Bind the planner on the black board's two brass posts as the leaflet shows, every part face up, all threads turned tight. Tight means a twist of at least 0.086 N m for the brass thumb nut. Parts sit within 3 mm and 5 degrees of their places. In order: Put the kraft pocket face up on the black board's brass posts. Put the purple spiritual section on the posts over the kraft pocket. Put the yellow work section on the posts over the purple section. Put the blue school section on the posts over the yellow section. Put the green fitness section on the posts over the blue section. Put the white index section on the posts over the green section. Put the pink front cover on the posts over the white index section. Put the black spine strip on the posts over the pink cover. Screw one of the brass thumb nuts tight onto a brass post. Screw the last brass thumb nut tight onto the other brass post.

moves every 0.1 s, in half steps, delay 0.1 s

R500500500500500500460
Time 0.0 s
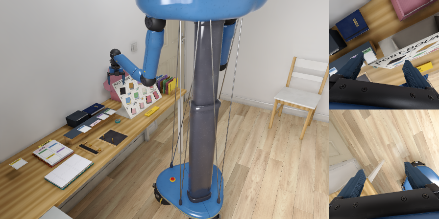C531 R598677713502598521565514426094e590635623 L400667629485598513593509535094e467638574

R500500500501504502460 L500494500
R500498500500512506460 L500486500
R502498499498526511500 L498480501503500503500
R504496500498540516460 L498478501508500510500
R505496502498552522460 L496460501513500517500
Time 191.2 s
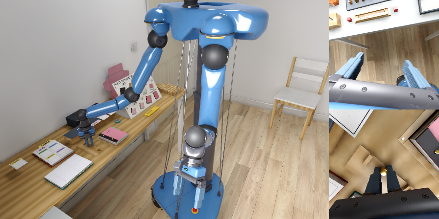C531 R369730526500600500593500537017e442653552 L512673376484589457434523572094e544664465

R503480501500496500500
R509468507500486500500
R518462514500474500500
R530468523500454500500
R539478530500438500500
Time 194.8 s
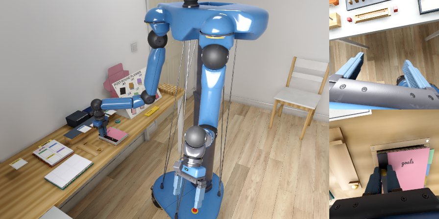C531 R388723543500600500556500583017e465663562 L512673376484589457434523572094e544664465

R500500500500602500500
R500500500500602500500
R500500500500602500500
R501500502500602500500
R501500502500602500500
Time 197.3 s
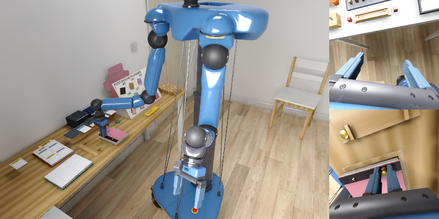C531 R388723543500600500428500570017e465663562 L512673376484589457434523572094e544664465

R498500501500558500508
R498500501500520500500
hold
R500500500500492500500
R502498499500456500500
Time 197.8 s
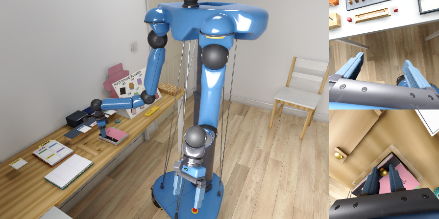C531 R388723543500600500457500590025e465663562 L512673376484589457434523572094e544664465

R502498499500418500500
R500500500500400500500
R500500500500398500500
R500500500500398500500
R500500500500398500500
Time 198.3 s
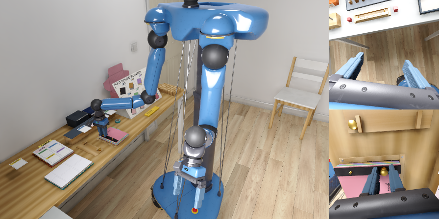C531 R388723543500600500405500531025e465663562 L512673376484589457434523572094e544664465

R500500500500398500500
R500498500500396500500
R500498500500396500500
R500500500500398500500
R500500500500398500500
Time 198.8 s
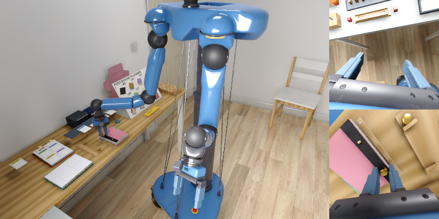C531 R388723543500600500421500438025e465663562 L512673376484589457434523572094e544664465

R501500502499398498500
R501500502499398498500
R500500500500398500500
R500500500500398500500
R500498500500398500500
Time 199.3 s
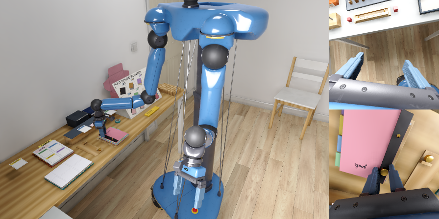C531 R388723543500600500508500400025e465663562 L512673376484589457434523572094e544664465

R500498500500398500500
R500500500500398500500
R500500500500398500500
R500500500500396500500
R500500500500396500500
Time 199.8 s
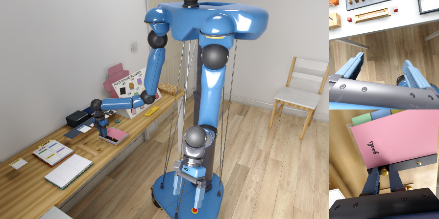C531 R388723543500600500587500451025e465663562 L512673376484589457434523572094e544664465

R500500500500398500500
R500498500500398500500
R500498500500398500500
R500500500500398500500
R500500500500398500500
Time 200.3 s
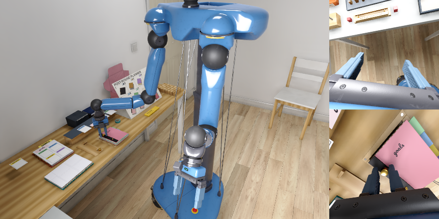C531 R388723543500600500589500545025e465663562 L512673376484589457434523572094e544664465

R500500500500398500500
R500500500500398500500
R503500501500398500500
R503498501500404500500
R500498500500440500500
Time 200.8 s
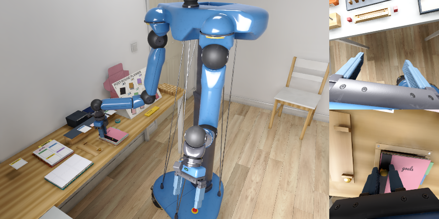C531 R388723543500600500512500599025e465663562 L512673376484589457434523572094e544664465

hold
hold
R500500500500500500475
hold
hold
hold
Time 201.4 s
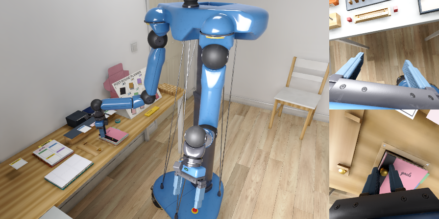C531 R388723543500600500495500600020e465663562 L512673376484589457434523572094e544664465

R500500500498508501500
R500500500498544501500
R500500500500582500500
R500500500500600500500
R500500500500602500500
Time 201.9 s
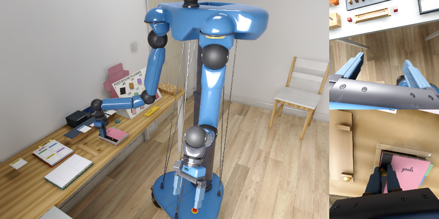C531 R388723543500600500527500596017e465663562 L512673376484589457434523572094e544664465

R500500500500602500500
R500500500500596500500
R500500500500558500500
R500500500500520500500
hold
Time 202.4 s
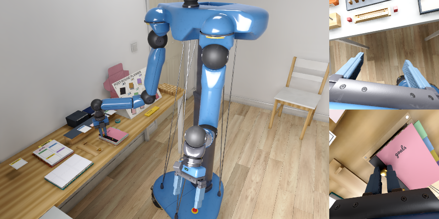C531 R388723543500600500590500544017e465663562 L512673376484589457434523572094e544664465

hold
R500500500500542500500
R500500500500586500500
R500500500500600500500
R500500500500602500500
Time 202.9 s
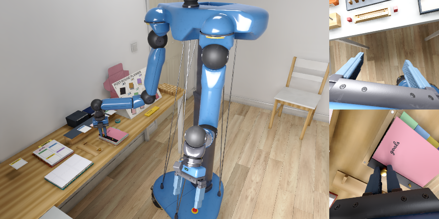C531 R388723543500600500599500511017e465663562 L512673376484589457434523572094e544664465

R500500500500604500500
R500500500500602500500
R500500500500602500500
R500500500500602500500
R498500501500602500500
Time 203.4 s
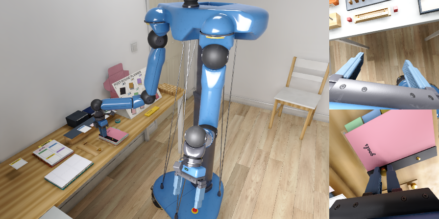C531 R388723543500600500565500424017e465663562 L512673376484589457434523572094e544664465

R498500501500604500500
R500500500500604500500
R500500500500602500500
R500500500500602500500
R500500500500602500500
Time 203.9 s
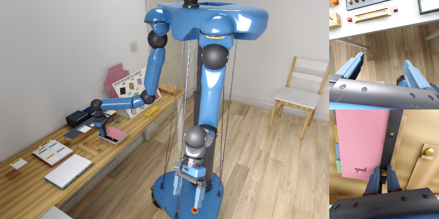C531 R388723543500600500472500404017e465663562 L512673376484589457434523572094e544664465

R500500500500602500500
R500500500500602500500
R500500500500602500500
R501500502500604500500
R501500502500604500500
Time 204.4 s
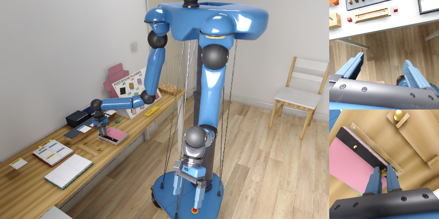C531 R388723542500600500405500469017e465663562 L512673376484589457434523572094e544664465

R500500500502602499500
R500500500502602499500
R500500500500602500500
R501500502500602500500
R501500502500596500510
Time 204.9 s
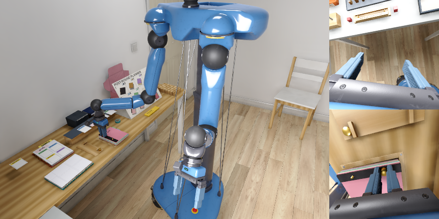C531 R388723543500600500422500563017e465663562 L512673376484589457434523572094e544664465

R500500500500560500508
R502500499500520500500
hold
R500498500500492500500
R500498500500456500500
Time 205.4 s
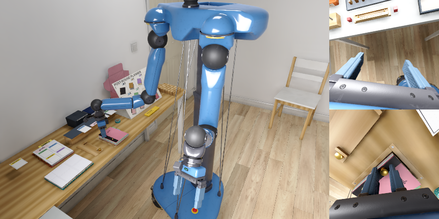C531 R388723543500600500458500591025e465663562 L512673376484589457434523572094e544664465

R500500500500418500500
R500500500500400500500
R500500500500398500500
R500500500500398500500
R500500500500398500500
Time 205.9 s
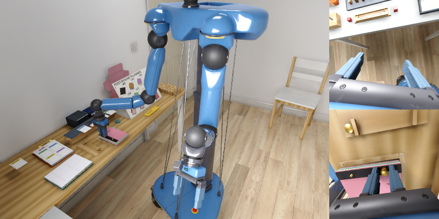C531 R388723543500600500409500541025e465663562 L512673376484589457434523572094e544664465

R500498500500398500500
R501498502500396500500
R501500502500398500500
R500500500500398500500
R500500500500398500500
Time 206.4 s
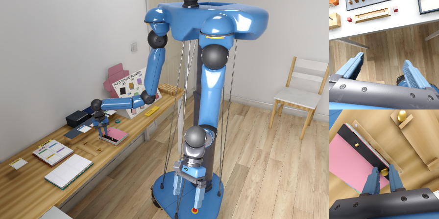C531 R388723543500600500416500446025e465663562 L512673376484589457434523572094e544664465

R500500500500398500500
R500500500499398498500
R500498500499396498500
R500498500500398500500
R500500500500398500500
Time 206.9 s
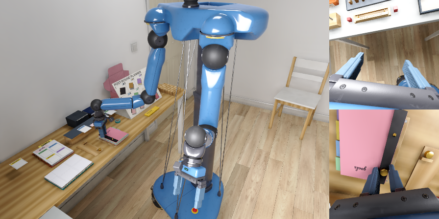C531 R388723543500600500498500400025e465663562 L512673376484589457434523572094e544664465

R500500500500398500500
R500500500500398500500
R500500500500398500500
R500500500500398500500
R500498500500398500500
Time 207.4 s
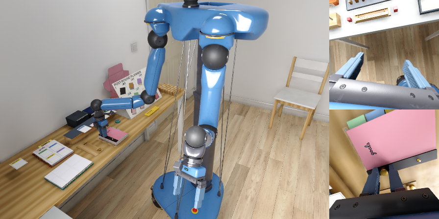C531 R388723543500600500582500443025e465663562 L512673376484589457434523572094e544664465

R501498502500398500500
R501500502500396500500
R500500500500398500500
R500500500500398500500
R500500500500398500500
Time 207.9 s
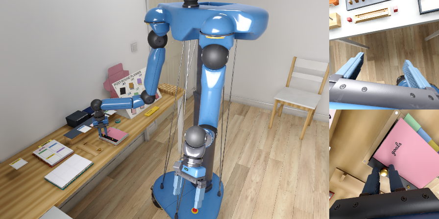C531 R388723543500600500593500536025e465663562 L512673376484589457434523572094e544664465

R500500500500398500500
R500500500500396500500
R500498500500398500500
R502498499500406500500
R502500499498440501500
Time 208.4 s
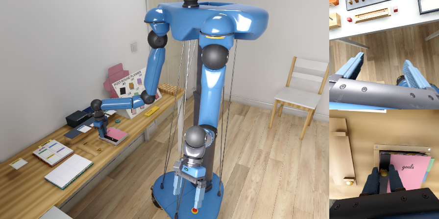C531 R388723543500600500521500598025e465663562 L512673376484589457434523572094e544664465

R500500500
R500500500500498500500
R500500500500500500475
hold
hold
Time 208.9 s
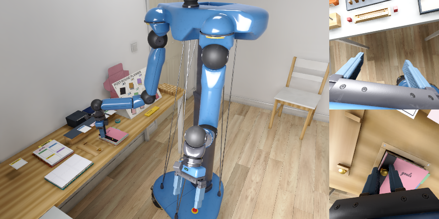C531 R388724542500600500495500600025e466663562 L512673376484589457434523572094e544664465

hold
hold
hold
R501498502500508500500
R501498502500544500500
R500498500500582500500
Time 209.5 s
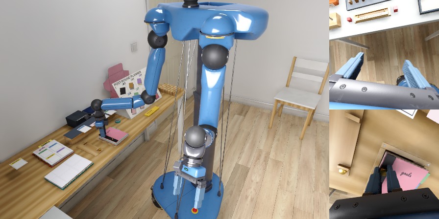C531 R388724543500600500497500600017e466663562 L512673376484589457434523572094e544664465

R500498500500600500500
R500498500500602500500
R500498500500602500500
R500498500500602500500
R500498500500602500500
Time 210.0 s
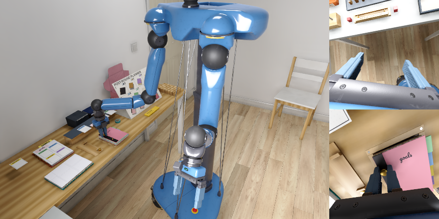C531 R388724543499600500576500565017e466663562 L512673376484589457434523572094e544664465

R500498500500602500500
R500498500500602500500
R500498500500602500500
R500498500500604500500
R500498500500604500500
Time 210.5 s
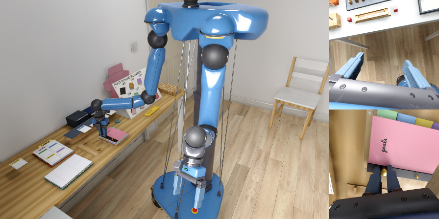C531 R388724543500600500596500473017e465663562 L512673376484589457434523572094e544664465

R500498500500602500500
R500498500500594500500
R500498500500558500500
R500498500500520500500
hold
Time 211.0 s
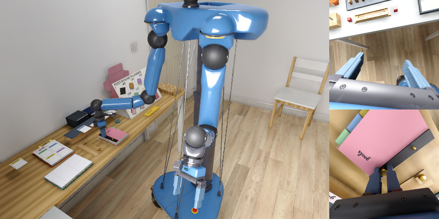C531 R388724543500600500544500410017e465663562 L512673376484589457434523572094e544664465

hold
R500498500500544500500
R500498500500588500500
R500498500500600500500
R500498500500602500500
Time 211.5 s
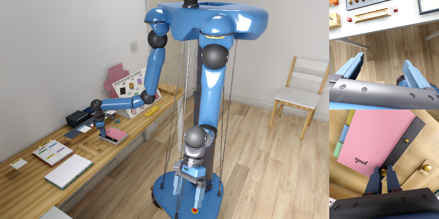C531 R388724543500600500511500401017e465663562 L512673376484589457434523572094e544664465

R500498500500602500500
R500498500500602500500
R500498500500602500500
R500498500500604500500
R500498500500604500500
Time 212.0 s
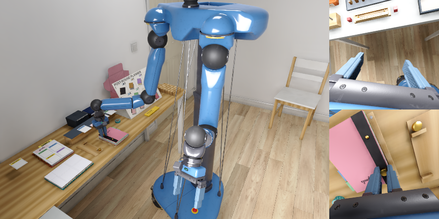C531 R388724543500600500424500435017e465663562 L512673376484589457434523572094e544664465

R500498500500602500500
R500498500500602500500
R500498500500602500500
R500498500500602500500
R500498500500604500500
